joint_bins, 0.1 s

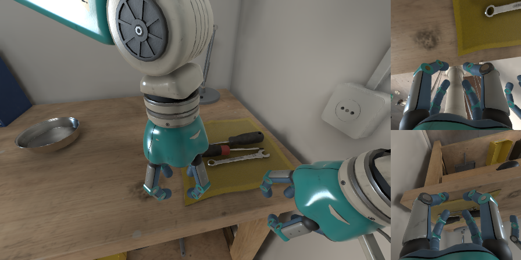R joints -5 -4 -29 129 -3 -102 -32, 322 -99 70, 35 22 -91, 48 79 38, 39, tips 0 -26 123, 26 0 123, 0 26 123, -26 0 123. L joints 81 31 -93 115 -105 72 69, 322 69 95, 1 1 -100, 85 -53 0, 39, tips 0 26 123, 27 0 123, 0 -26 123, -27 0 123. Torso joints 588. Base. Camera 162 15 319, 80 14 -59, 17 -99 0

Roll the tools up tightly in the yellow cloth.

128 128 128 128 128 128 128 80 128 128 128 128 128 128 128 128 128 128 128 128 128 128 128 128 128 128 128 80 128 128 128 128 128 128 128 128 128 128 128 128 128 132 127 135
